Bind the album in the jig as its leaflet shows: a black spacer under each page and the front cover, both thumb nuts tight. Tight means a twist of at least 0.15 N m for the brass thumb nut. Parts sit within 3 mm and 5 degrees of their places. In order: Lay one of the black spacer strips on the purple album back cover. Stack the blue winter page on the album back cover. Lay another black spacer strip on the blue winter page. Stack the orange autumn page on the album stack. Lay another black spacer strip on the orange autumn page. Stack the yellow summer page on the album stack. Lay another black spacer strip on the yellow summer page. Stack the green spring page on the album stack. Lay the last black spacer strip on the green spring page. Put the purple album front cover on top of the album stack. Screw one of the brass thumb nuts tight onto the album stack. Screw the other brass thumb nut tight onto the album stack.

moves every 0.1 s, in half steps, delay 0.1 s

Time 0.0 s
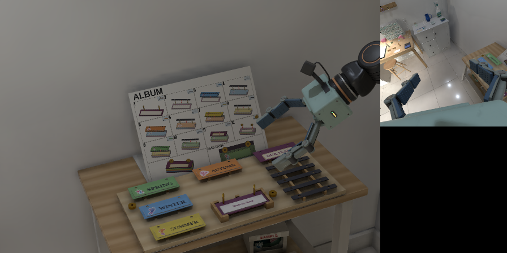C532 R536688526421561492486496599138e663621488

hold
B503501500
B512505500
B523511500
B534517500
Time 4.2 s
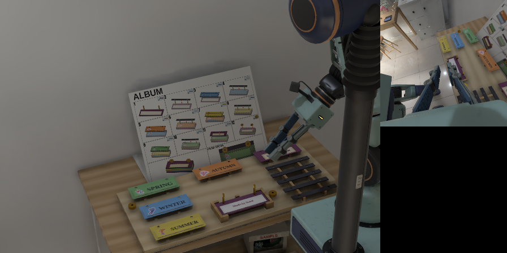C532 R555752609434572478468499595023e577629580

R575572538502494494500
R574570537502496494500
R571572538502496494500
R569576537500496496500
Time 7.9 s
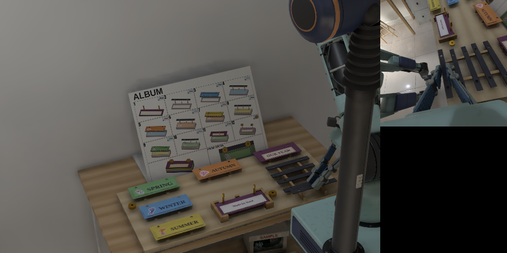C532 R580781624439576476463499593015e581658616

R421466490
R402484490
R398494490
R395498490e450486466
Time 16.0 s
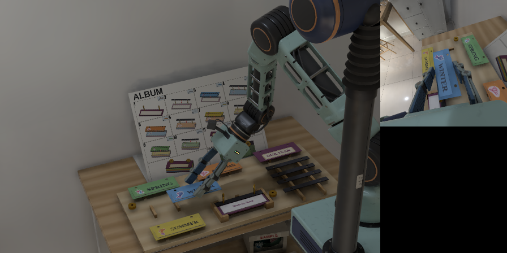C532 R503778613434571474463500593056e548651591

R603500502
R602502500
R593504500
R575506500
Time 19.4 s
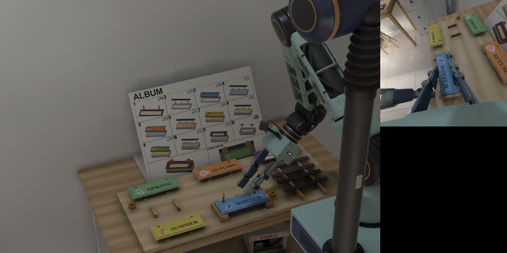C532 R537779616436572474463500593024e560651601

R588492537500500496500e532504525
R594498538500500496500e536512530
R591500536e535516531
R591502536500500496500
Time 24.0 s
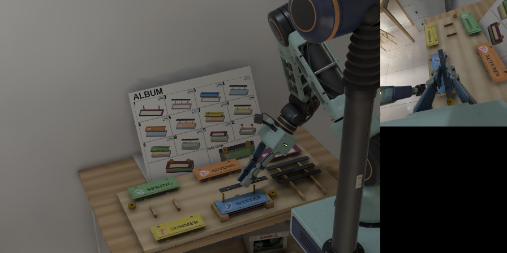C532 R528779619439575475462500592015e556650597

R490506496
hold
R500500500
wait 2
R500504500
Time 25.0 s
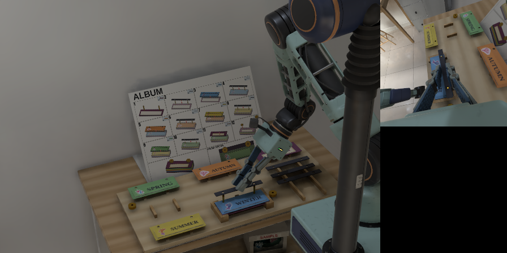C532 R527783618439575475462500592015e555652598

R500526500
R502526501
R502522501
R500514500
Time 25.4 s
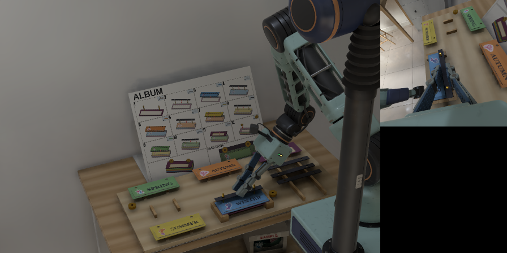C532 R527787618439575475462500592015e554656602

hold
hold
hold
R500500500500500500510
R500500500500500500507
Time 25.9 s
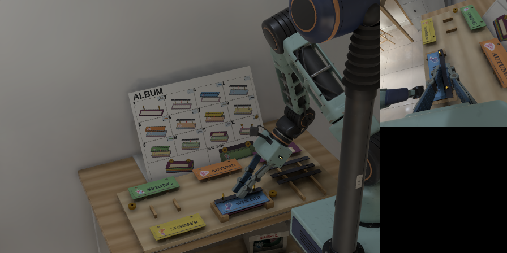C532 R527788618439575475462500592015e554656602

hold
hold
R500494500
R500486500
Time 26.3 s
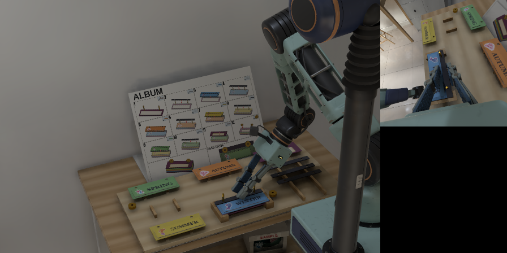C532 R527788618439575475462500592022e554656602

R498472503500500500540
R494454513500500500540e503472476
R486454536499500502540e502484485
R476472568498500503538
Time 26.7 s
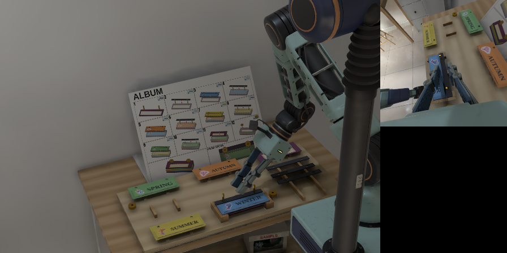C532 R526780621439575475462500593034e555651598

R470492585497500505500
R468498591497502505500
R467506593498502506500
R469516589e497560543
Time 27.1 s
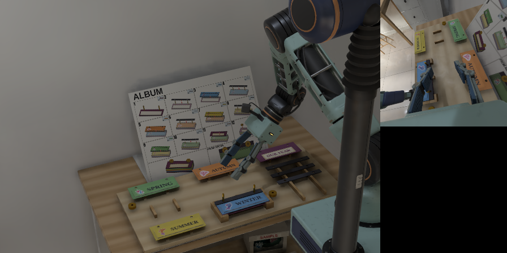C532 R519778639437573474462501593067e555660606

R472526582500502504500e494562539
R476534563
R484532544
R491522530
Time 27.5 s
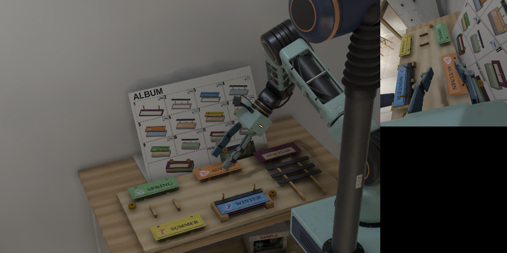C532 R514784655435571472462501592067e554673613

R495512516
R498506506
hold
hold
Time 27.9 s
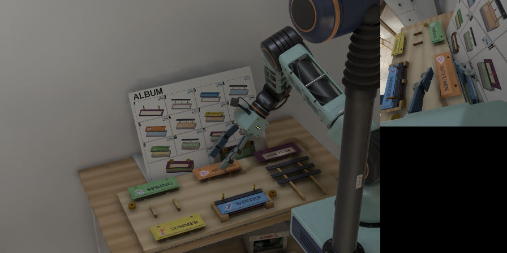C532 R513786658435571473463500593067e555675615

hold
hold
R498510499
R497520498500498500500
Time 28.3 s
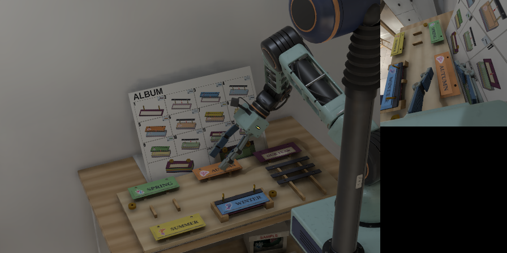C532 R513786658435571474463500593067e555675615

R497526498
R500524500
R500514500
R500504500
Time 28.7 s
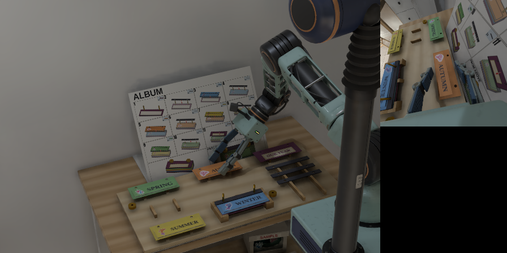C532 R512791657435571473462500592067e555679616

hold
R500500500500500500460
R500500500500500500460
R500500500500500500460
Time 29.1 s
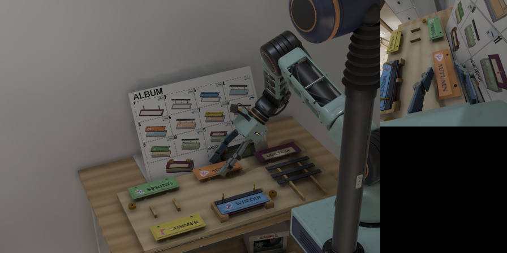C532 R512792657435571473462500593057e555679616

R500500500500500500490
R500500500500500500490
R500500500500500500490
R500498500
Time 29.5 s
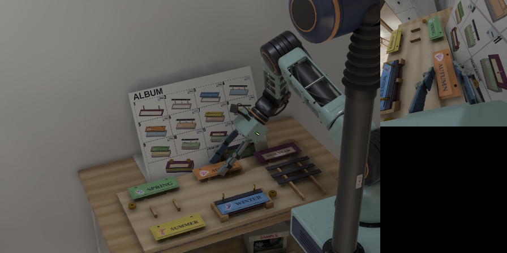C532 R512792657435571473462500593056e555679616

R500490500
R501476498
R503454492
R507438481e497448472
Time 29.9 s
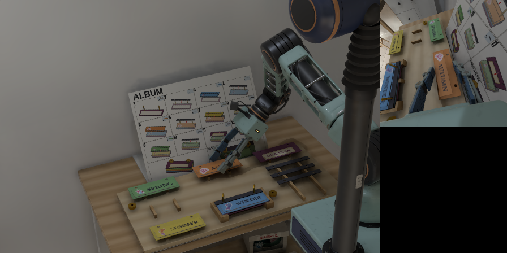C532 R513784656435571474462500593056e555674614

R518446452
R528468423
R536486407
R537496400e504452467
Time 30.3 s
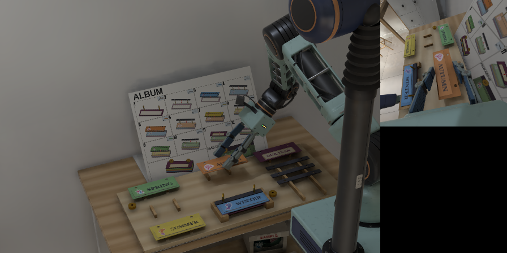C532 R518778642434571474463499593056e556660606

R537500400e503460469
R538500403e507464471
R534502413e507472478
R528506426
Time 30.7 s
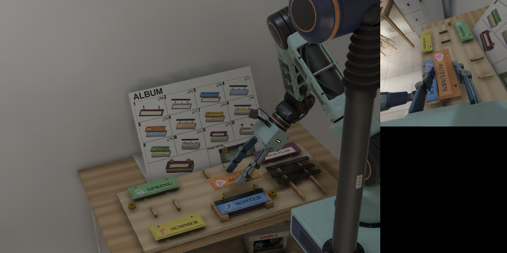C532 R526778621435571474463499593056e557652600

R519508451
R511510471
R506508487
hold
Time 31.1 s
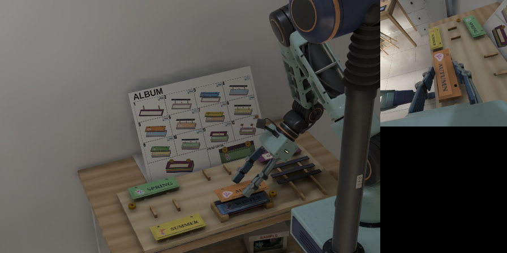C532 R529780614435571473462500592056e558651599

hold
hold
R500504500
R500508500
R500510500
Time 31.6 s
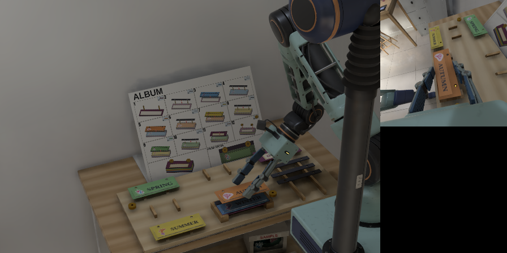C532 R529781614435571473462500592056e558652600

R500512500
R500520500
R498526499
R498526499
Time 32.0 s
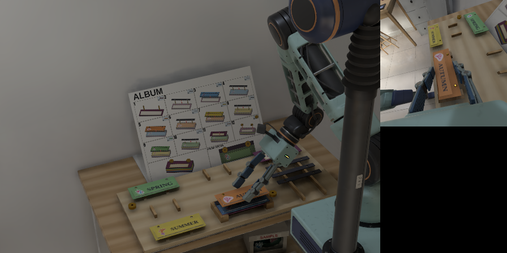C532 R529786613435571473462501592056e557655603

R500524500
hold
hold
R500500500
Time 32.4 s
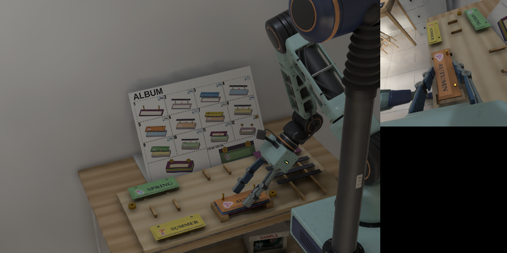C532 R529788613435571473462500592056e556657604

hold
R500500500500500500510
R500500500500500500507
hold
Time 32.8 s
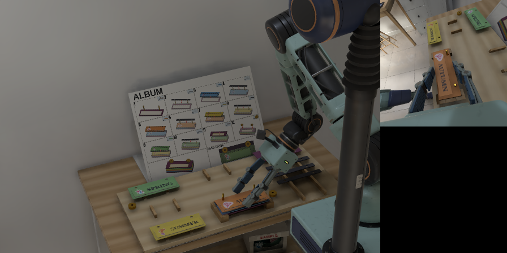C532 R529788613435571473462500592063e556658604

R500500500
R500498500
R500490500
R502478501500500500460
R510462506
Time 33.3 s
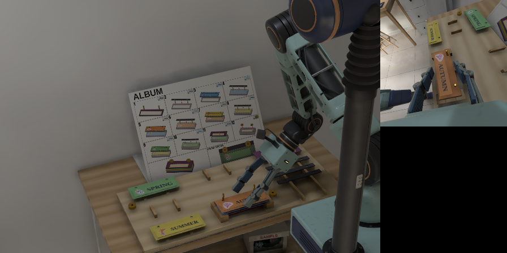C532 R529787614435571473462500592062e557656603

R525452516e514466478
R551464532501500498500
R570484547502500497500
R581496556
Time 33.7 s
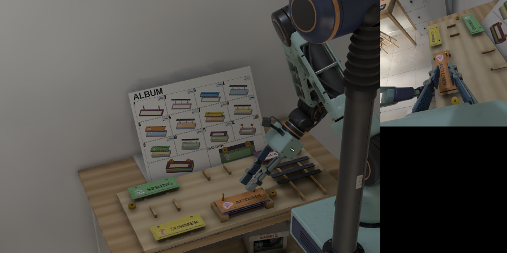C532 R537778618436572474462500593024e562651602

R585498556499500497500
R586500555e530522535
R583502555502502497500e530526535
R580512553e533532538
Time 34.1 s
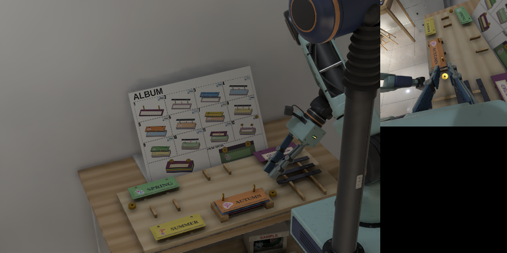C532 R556778631437573474462500593024e569656610

R578520552501500498500
R568530543
R548534533501500498500
R532530520
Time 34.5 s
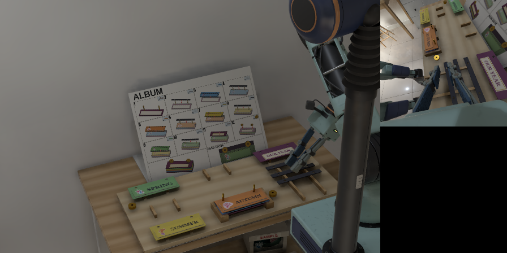C532 R571783641438574475463500593024e577665619

R519518512
R508508505
R502502504
hold
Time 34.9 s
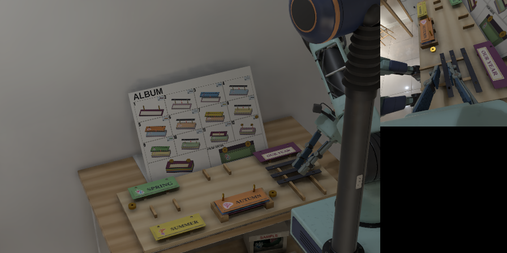C532 R575786644438574475463500593024e579668621

R500500500
hold
hold
R500510500
R498522499
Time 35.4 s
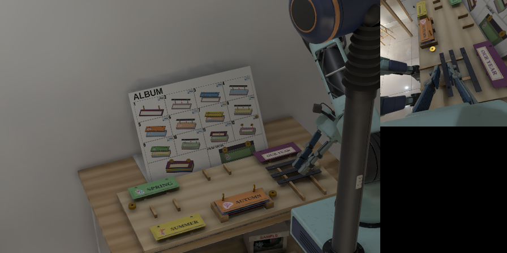C532 R575787644438575475463500593024e579668621

R500526500500498500500
R500522500
R500512500
hold
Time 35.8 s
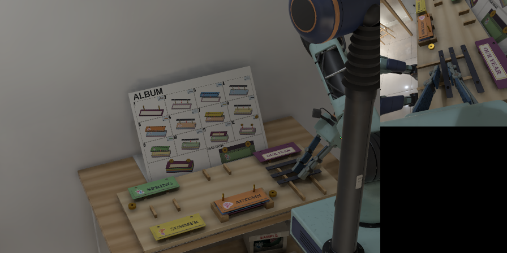C532 R575792644438575475462500592024e579672623

hold
R499500502500500500476
hold
R500500500
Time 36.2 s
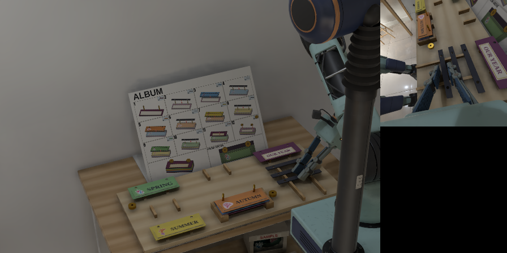C532 R575792644438575475462500592016e579672623

hold
hold
hold
R500498500
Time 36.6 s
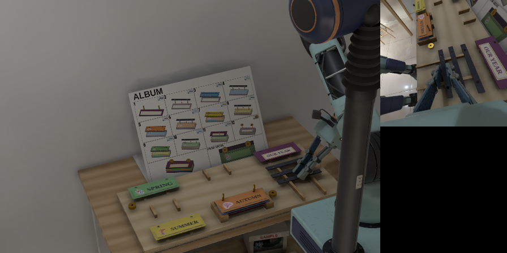C532 R575792644438575475462500592015e579672623

R500490500
R498478499
R497458498e489472484
R488442493e483458475
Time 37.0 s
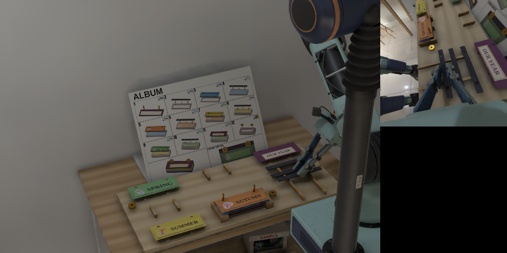C532 R574787644438575475462500592015e578668621

R461448480e473450464
R434464465e462454459
R415480455
R411492453
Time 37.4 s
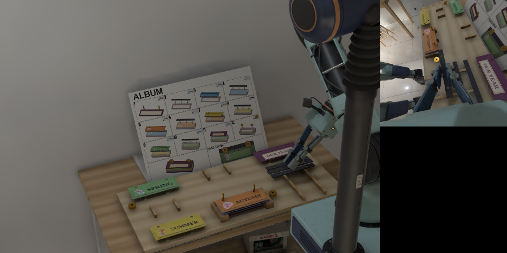C532 R559778636439575475462500592015e571658612

R411500453
R410500452
R411500453e457480459
R411500453e457484459
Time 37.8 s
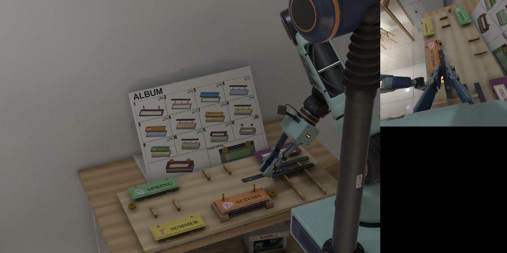C532 R542778627438575475462500592015e562652603

R421502457e466486464
R435504464
R457506478
R475508487
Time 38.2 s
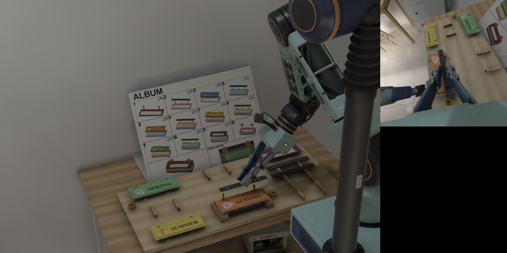C532 R528779619439575475462500592015e556650597

R490506496
hold
hold
R500500500
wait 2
R501504498
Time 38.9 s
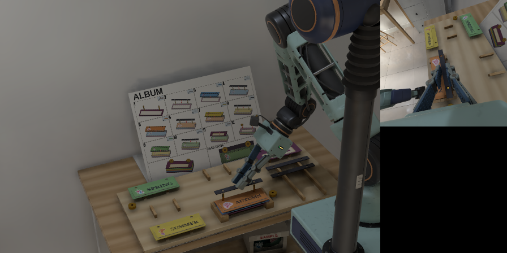C532 R527780618438574475462500592015e556651597

R501508498
R500510500
R500512500
R500516500
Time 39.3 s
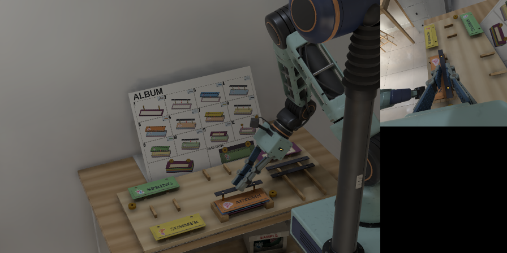C532 R527782618438574474462500592015e555652599

R500520500
R500520500
R500518500
R500512500
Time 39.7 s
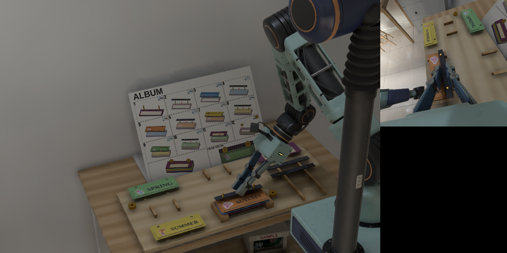C532 R527786618438574474462500592015e554655601

R500504500
hold
hold
R500500500500498500510
R500500500500498500507
